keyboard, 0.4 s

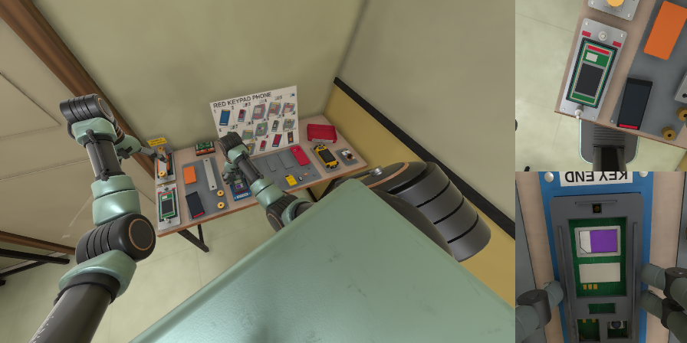R -97 692 436, 0 100 0, -94 0 -34, 56, tips 0 -37 145, 12 36 146, -12 36 146. L -399 490 346, 0 100 0, 82 0 57, 126, tips 0 75 145, 12 -74 147, -12 -74 147. Base. Head -35 55. Camera 735, 0 82 57, 100 0 0

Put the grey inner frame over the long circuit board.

R> f7 w1 x15
